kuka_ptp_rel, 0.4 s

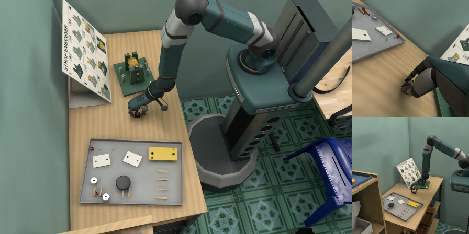R joints 1 54 123 -37 7, 540 9 22, 6 7 -100, 99 -11 5, 11, tips 15 28 125, 15 65 126, 6 43 74. Torso joints 719. Base. Camera 580 617 1083, -17 -46 -87, -97 21 8

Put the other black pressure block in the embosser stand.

PTP_REL {A1 0.64, A2 0.93, A3 0.41, A4 -2.14, A5 8.80}
GRIP(0.0)
SET_thumb({thumb_x 1.0, thumb_y 1.4, thumb_z -0.7})
SET_index({index_x 0.8, index_y -3.1, index_z -0.6})
SET_middle({middle_x 0.0, middle_y -0.1, middle_z -2.5})
